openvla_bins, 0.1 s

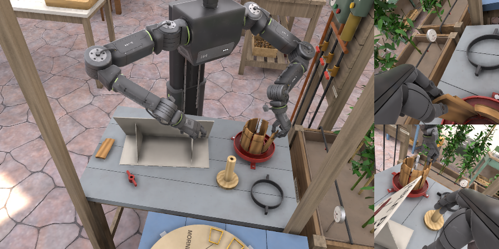R 21 35 1158, 1 49 87, 99 11 -7, 69, tips 12 -2 105, 20 80 105, 5 80 105, -9 33 55, -18 33 50. L 397 47 1293, -26 68 69, -73 -61 32, 3, tips 13 -28 104, 19 -43 106, 5 -45 105, -8 -36 47, -18 -35 43. Base. Camera 1837, 3 -72 -69

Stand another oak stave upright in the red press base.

128 128 128 128 128 128 220 128 128 128 128 128 128 128 128 128 128 128 128 128 128 128 129 128 128 128 127 127 0 128 128 128 128 128 128 128 128 128 128 128 128 128 128 128 128 128 128
